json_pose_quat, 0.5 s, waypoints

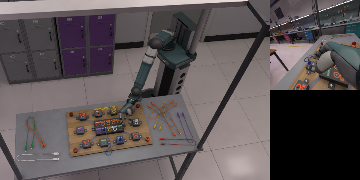R 702 401 137, 27 77 -58, 96 -29 7, 16, tips 15 25 124, 15 69 126, 6 44 74. Base. Camera 1409 1263 1846, -42 -48 -77, -83 55 10
{"arm": {"position": [0.702, 0.401, 0.137], "rotation": [0.251, -0.703, -0.542, -0.386], "gripper": 0.016, "thumb": [0.015, 0.025, 0.124], "index": [0.015, 0.069, 0.126], "middle": [0.006, 0.044, 0.074]}, "base": [0.000, 0.000, 0.000]}

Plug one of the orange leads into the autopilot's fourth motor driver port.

{"arm": {"position": [0.518, 0.337, 0.139], "rotation": [0.152, -0.661, -0.707, -0.200]}}
